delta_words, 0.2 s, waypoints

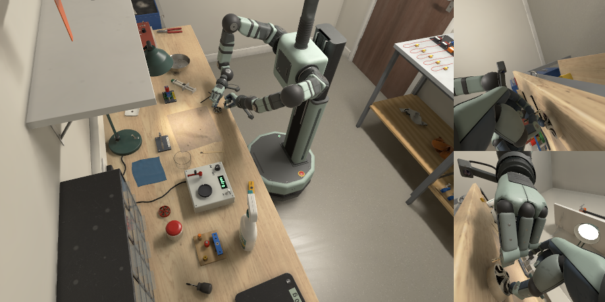R -44 1069 1142, -34 71 -62, -17 -69 -70, 38, tips 12 6 105, 13 76 106, 5 37 63, -8 34 56. L 4 1081 1158, -82 58 2, -3 0 -100, 0, tips 14 -32 91, 16 -44 92, 5 -37 55, -9 -35 48. Base. Camera 1115, 2 79 62, 100 -2 0

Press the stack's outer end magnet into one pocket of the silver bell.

R left 1 near 1 tipaway 0 open 6t502494500i499500499m500500501r500500500 L left 1 open 1t501496498i500505497m500500500r500500500 B500500500
